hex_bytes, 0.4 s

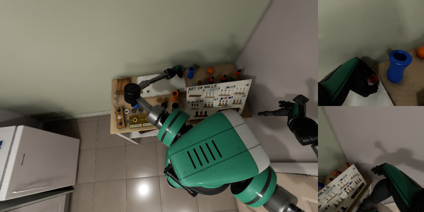R 433 632 217, -32 84 44, 90 13 42, 96, tips 15 -12 123, 21 106 124, 4 106 125, -13 107 122, -28 104 102. L 90 1048 689, 45 89 0, 0 0 -100, 21, tips 15 -21 124, 15 -71 126, 7 -44 74, -10 -41 66, -21 -39 60. Base. Camera 1070, -9 93 36, 100 9 0

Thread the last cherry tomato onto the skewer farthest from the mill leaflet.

8008008008008008000008008008008008008008008008008008008008008008007F680780B8048017F4FFF8027C6801801858801800800800800800800800800800800800800
